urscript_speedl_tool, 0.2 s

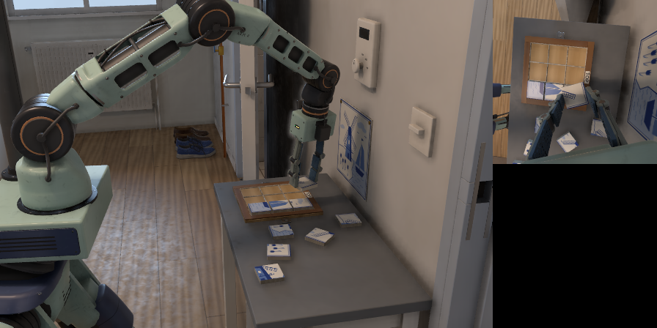R 140 541 1232, -10 98 14, 85 1 52, 51. Base. Camera 631, -1 38 93, 100 2 0

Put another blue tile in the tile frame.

speedl(in_tool([0.068, 0.009, 0.012, 0.13, -0.01, -0.67]), a=5)
rq_move(178)
set_base([0.000, 0.000, 0.00])
